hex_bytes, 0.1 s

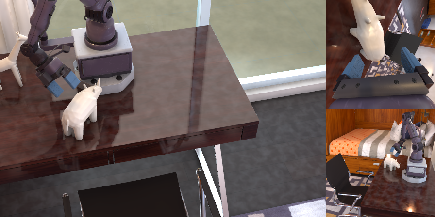R -308 1297 1357, 63 72 -29, 66 -69 -30, 94. Camera 1470, 1 72 70, 100 -2 0

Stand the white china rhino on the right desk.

7FF86D782800800800000
